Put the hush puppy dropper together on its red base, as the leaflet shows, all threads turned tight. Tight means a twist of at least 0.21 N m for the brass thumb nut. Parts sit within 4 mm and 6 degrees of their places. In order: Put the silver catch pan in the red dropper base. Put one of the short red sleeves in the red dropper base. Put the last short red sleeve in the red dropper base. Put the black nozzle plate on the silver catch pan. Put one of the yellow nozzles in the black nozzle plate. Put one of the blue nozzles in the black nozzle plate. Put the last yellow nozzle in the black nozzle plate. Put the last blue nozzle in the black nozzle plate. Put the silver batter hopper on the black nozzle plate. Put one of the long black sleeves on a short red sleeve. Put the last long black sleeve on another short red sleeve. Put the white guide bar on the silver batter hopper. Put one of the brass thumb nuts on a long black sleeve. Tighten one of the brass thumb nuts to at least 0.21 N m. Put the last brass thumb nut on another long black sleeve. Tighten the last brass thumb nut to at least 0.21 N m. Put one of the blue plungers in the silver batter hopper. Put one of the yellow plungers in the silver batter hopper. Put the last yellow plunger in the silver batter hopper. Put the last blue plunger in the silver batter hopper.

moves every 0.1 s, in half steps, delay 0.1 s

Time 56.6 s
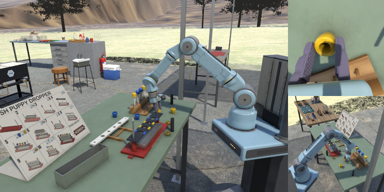C519 R519645576520597484437500422033e564540561

R498482499
R494464495
R488452487
R474446472
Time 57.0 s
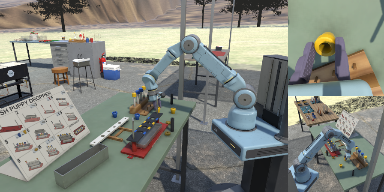C519 R518638575519597484437500422033e566537559

R459446455
R451448437
R448452425
R452462417498500499500
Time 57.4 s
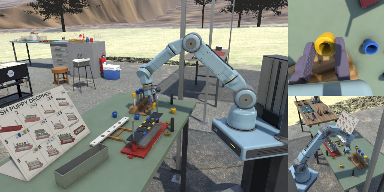C519 R508627562520597484437500422033e565535551

R454470409
R461480404
R472486403
R480490399
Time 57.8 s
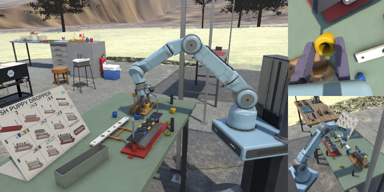C519 R500622541520597483437500422033e562536541

R490494397e497500458
R499502399e500498460
R505506407
R509510421
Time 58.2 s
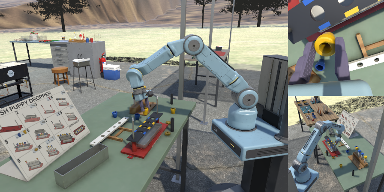C519 R499621519520597483437500422033e562536532

R512510437
R508508460
R505504475
hold
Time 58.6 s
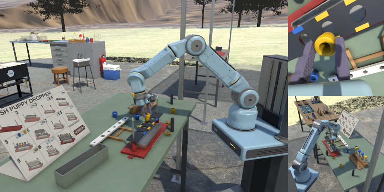C519 R501623509520596483437500423033e562535527

R501500498
hold
hold
R504502495
R509502492
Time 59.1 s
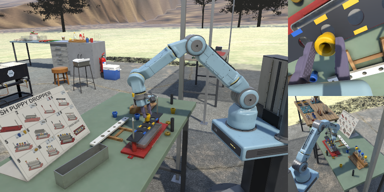C519 R502624509520596483437500422033e562535526

R511502493
R508502496502500501500
R503508497
R501512498
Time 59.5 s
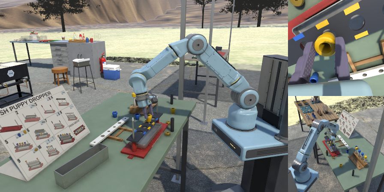C519 R503624507519597484437500422033e563534526

R500514500
R500516500
R500522500
R500526500
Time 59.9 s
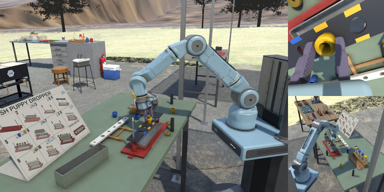C519 R503628507520597484437500422033e562536525

R500520500
R500512500
hold
hold
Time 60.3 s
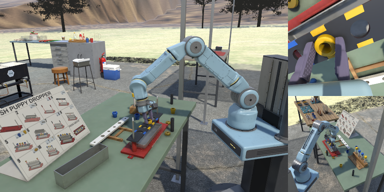C519 R503631507520597484437500422033e561537525

R500502500500500500511
hold
hold
hold
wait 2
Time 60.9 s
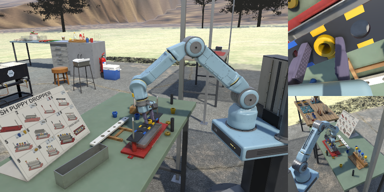C519 R503631507520597484437500422044e560537525

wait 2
R498490499500500500505
R497480497
R497468500
R498458506500496500500
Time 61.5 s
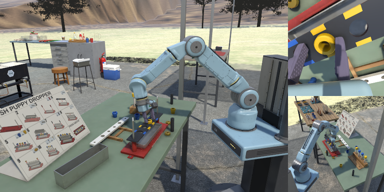C519 R503628507520597484437500422049e562536525

R496462517500492500500
R491476529500488500500
R487494544498482499500
R485506555498476499500
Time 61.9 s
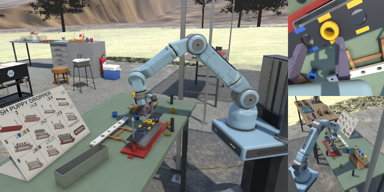C519 R502622512521597485443500418049e562535529

R483512567500470500500
R480516573500468500500
R480520580500466500500
R480520580500466500500
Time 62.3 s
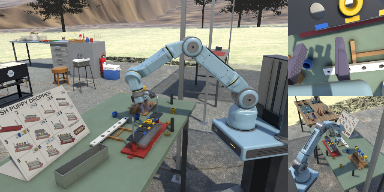C519 R497624527524597490463499407049e558540536

R479520577500466500500
R477524580500464500500
R478532578502466501500
R482538571502470501500
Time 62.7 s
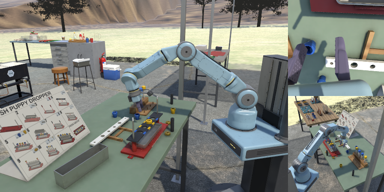C519 R493630544526597497489499401049e553547544

R485538558500474500500
R488534545500480500500
R491524532502486501500
R496514517502492501500
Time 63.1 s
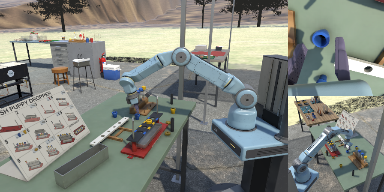C519 R490637556526597501506499400049e550553548

R496504507
hold
R500500500
hold
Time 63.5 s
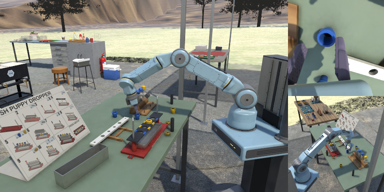C519 R489638558525597503510500400049e549555549

R500502500
R501510498
R503520500
R503524500
R499522502
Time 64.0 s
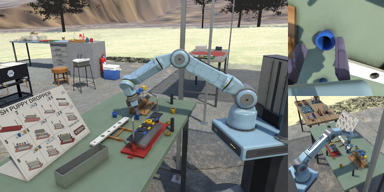C519 R489642558525597503509500400049e548556549

R500518503
R499514504
R500508503
hold
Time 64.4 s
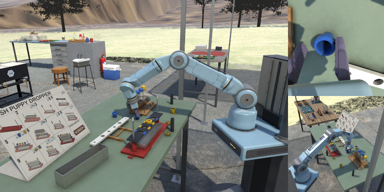C519 R489645559525597503509500400049e548558550

hold
hold
R500500500501500498476
hold
hold
